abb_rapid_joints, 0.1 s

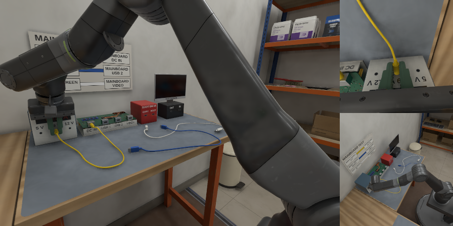R joints -34 49 58 -15 55 40, 704 298 51, 38 0 -92, 0 100 0, 11. Torso joints 293. Base. Camera 67 310 263, 75 -60 -26, -62 -78 3
MoveAbsJ [-33.7,49.1,57.6,-14.9,55.0,40.2], vmax, fine, tool0;
g_MoveTo 10.7;
Set_torso [293.4];
Set_base [0.0,0.0,0.0];

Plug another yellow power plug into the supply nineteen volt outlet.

MoveAbsJ [-33.8,48.7,58.1,-15.0,54.7,40.4], vmax, fine, tool0;
g_MoveTo 0.2;
